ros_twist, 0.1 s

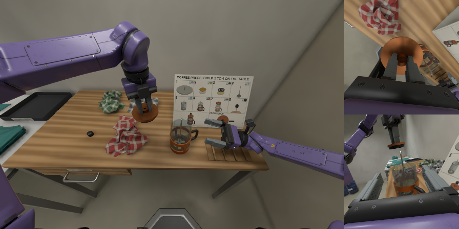R 428 -153 1009, 17 97 18, 98 -17 0, 94. L 450 102 1116, 0 1 -100, 47 -89 -1, 23. Base. Head 0 45. Camera 132 0 1403, 71 0 -71, 0 -100 0

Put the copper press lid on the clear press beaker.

right_twist: {linear: {x: 0.000, y: 0.000, z: 0.000}, angular: {x: 0.00, y: 0.00, z: 0.00}}
right_gripper: {position: 0.094}
left_twist: {linear: {x: -0.003, y: -0.186, z: -0.006}, angular: {x: 0.00, y: 0.00, z: 0.15}}
left_gripper: {position: 0.013}
cmd_vel: {linear: {x: 0.000, y: 0.000}, angular: {z: 0.00}}
head: {pan: 0.00, tilt: 0.00}
